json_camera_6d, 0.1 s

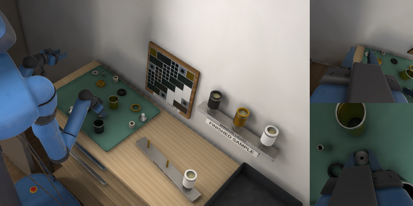R -302 53 2046, 23 39 89, 73 54 -42, 43. L -527 -280 2044, 53 -32 79, 81 46 -35, 42. Base. Camera 1573, 8 -68 -73
{"right": {"position": [-0.302, 0.053, 2.046], "rotation": [0.648, -0.744, 0.164, 0.728, 0.540, -0.423], "gripper": 0.043}, "left": {"position": [-0.527, -0.280, 2.044], "rotation": [0.252, -0.826, -0.504, 0.813, 0.464, -0.353], "gripper": 0.042}, "base": [0.000, 0.000, 0.000]}

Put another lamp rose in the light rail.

{"right": {"position": [-0.301, 0.051, 2.043], "rotation": [0.647, -0.744, 0.164, 0.728, 0.540, -0.423], "gripper": 0.030}, "left": {"position": [-0.528, -0.280, 2.044], "rotation": [0.253, -0.826, -0.504, 0.813, 0.464, -0.353], "gripper": 0.042}, "base": [0.000, 0.000, 0.000]}
